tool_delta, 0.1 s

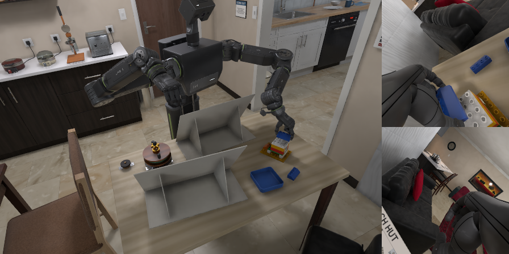R -69 368 652, 21 94 -27, 58 -34 -74, 13, tips 14 21 91, 14 57 92, 6 37 62, -8 34 55, -18 33 50. L 393 693 867, 1 100 1, -73 0 68, 39, tips 13 -4 105, 13 -74 105, 5 -38 53, -9 -35 47, -18 -35 43. Base. Camera 817, -5 57 82, 100 8 0

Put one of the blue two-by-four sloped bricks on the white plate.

R499500500500500500501t500500500i500500501m500500500r500500500l500500500 L521510515499499499485t501475497i502525497r500500500l500500500 B500500500
